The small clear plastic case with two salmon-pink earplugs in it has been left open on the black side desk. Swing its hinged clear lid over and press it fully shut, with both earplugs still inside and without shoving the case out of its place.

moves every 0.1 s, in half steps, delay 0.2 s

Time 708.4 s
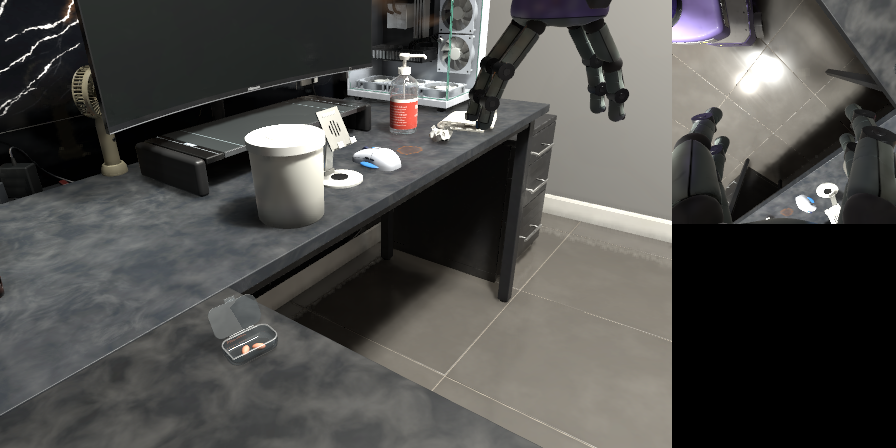C527 R556537388500600500401500490126t518426647i518574647m482574647r482426647e630491353

hold
R488504497499504502500t500506500i500494500m500494500r500506500
R467512492498512506500t500512500i500489500m500489500r500511500
R441522487498520511500t500511500i500489500m500489500r500511500
R420528482498526513500t500509499i500490499m500490499r500511499
R410532480497530515500t500506500i500489500m500489500r500511500
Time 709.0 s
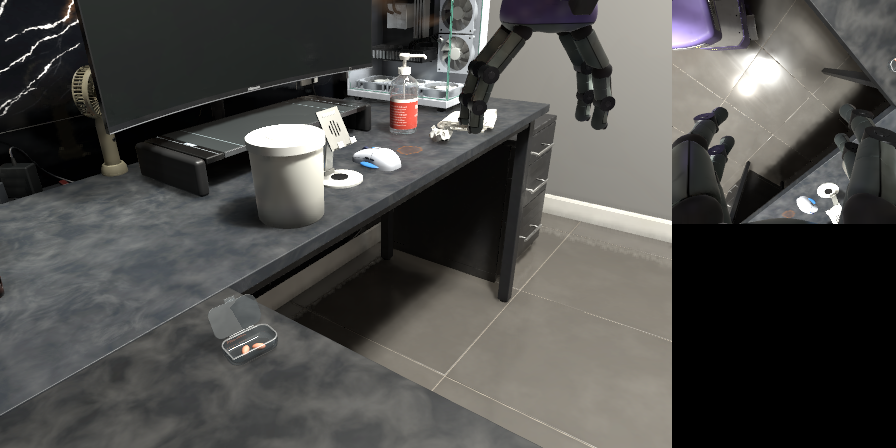C527 R551539387497600499400497496114t518435647i518565647m482565647r482435647e628492354

R408534479496530517500t500505500i500489500m500489500r500511500
R408534479496530517500t500506500i500495500m500495500r500505500
R410536480496530517500t500507500i500496500m500496500r500504500
R410538480498532518500t500507500i500496500m500496500r500503500
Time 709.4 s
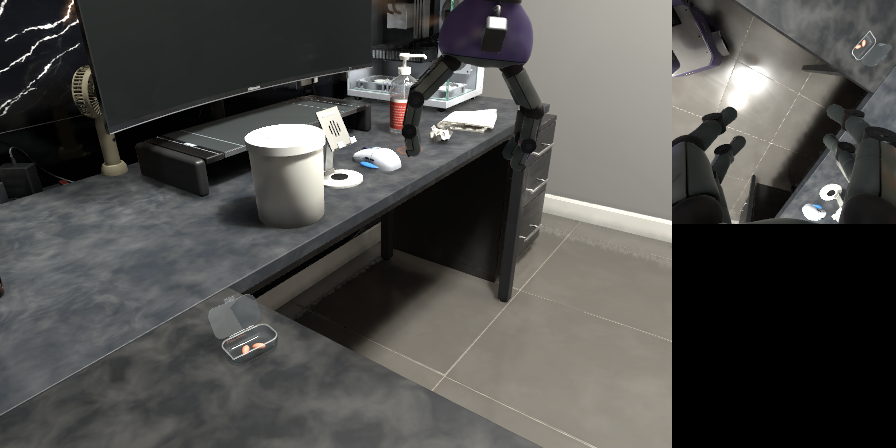C527 R531546382486599499403487519094t518443647i518553647m482553647r482447647e619496356

R410538480498532518500t500505501i500484500m500484500r500516500
R411538478496530517500t500498500i500498500m500498500r500502500
R413542479496530517500t500500499i500499500m500499500r500501500
R414544480498530518500t500501500i500506500m500506500r500494500
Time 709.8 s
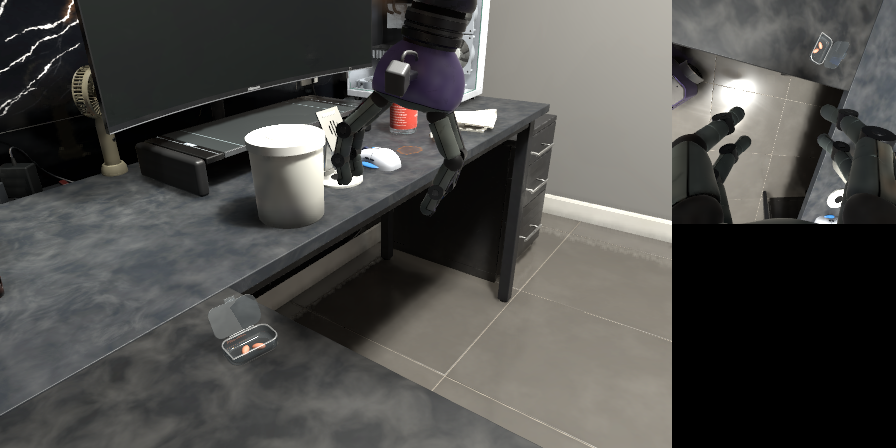C527 R510555378474597501412476542077t518451647i518544647m482544647r482456647e608502357

R414544480498530518500t500503500
R413546482498532518500
R414548480499532516500
R423548482497528515500
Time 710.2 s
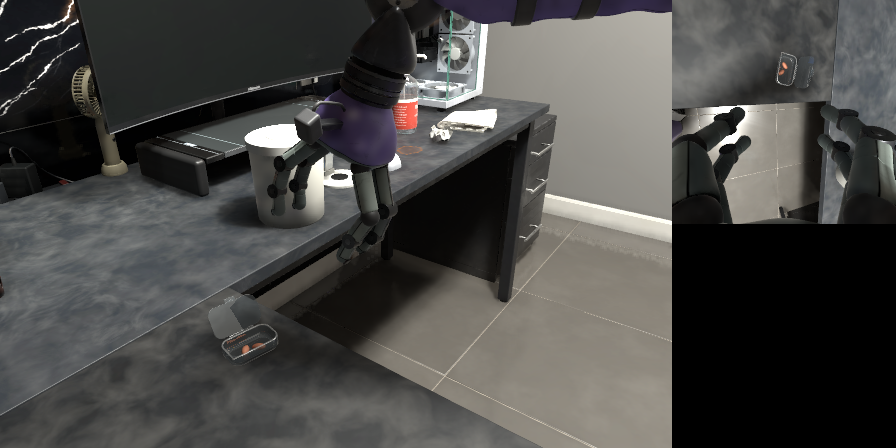C527 R491565373464593505428468561081t518451647i518548647m482548647r482452647e597509355

R431544484497524515500
R446536490499520512500
R462528491499514509500
R479516495498508506500
